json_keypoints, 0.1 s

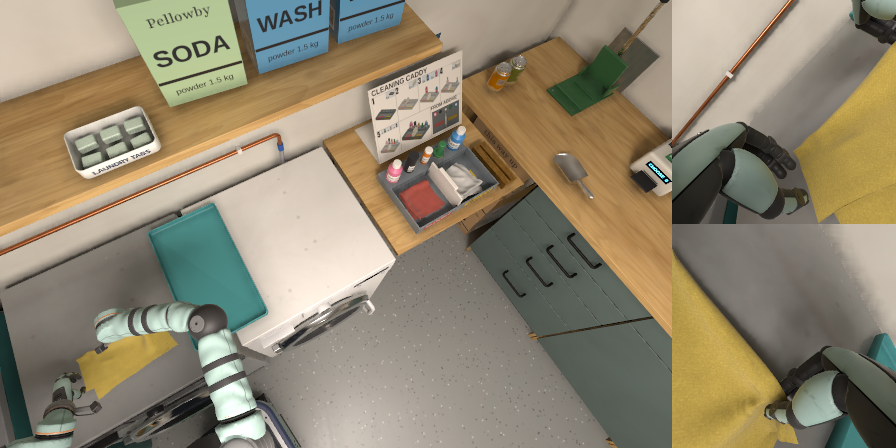R 564 -104 27, -39 -8 -92, 92 -9 -38, 0, tips 13 32 105, 19 41 105, 3 41 105. L 515 111 58, 16 0 -99, -99 -1 -16, 22, tips 13 -22 105, 18 -56 106, 3 -57 105. Base. Camera 115 -453 1234, 28 -27 -92, -60 -80 4
{"right": {"points": [610.6, -93.9, 137.1, 555.1, -103.2, 30.6, 573.5, -104.9, 23.0], "thumb": [12.9, 32.3, 105.0], "index": [19.2, 41.3, 105.2], "middle": [3.0, 40.8, 105.0]}, "left": {"points": [496.0, 110.8, 176.7, 494.6, 110.3, 54.9, 535.9, 110.8, 61.6], "thumb": [12.8, -22.0, 104.6], "index": [18.2, -56.0, 105.8], "middle": [3.3, -56.8, 105.4]}, "base": [0.0, 0.0, 0.000]}

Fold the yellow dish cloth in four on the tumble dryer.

{"right": {"points": [610.6, -93.8, 137.1, 555.1, -103.1, 30.7, 573.5, -104.8, 23.1], "thumb": [13.6, 44.8, 100.8], "index": [17.0, 32.6, 101.3], "middle": [3.4, 37.7, 103.4]}, "left": {"points": [501.1, 116.0, 160.9, 501.4, 115.3, 39.1, 542.6, 115.7, 46.4], "thumb": [13.1, -21.4, 104.4], "index": [18.1, -56.0, 105.8], "middle": [3.2, -56.7, 104.8]}, "base": [0.0, 0.1, 0.000]}
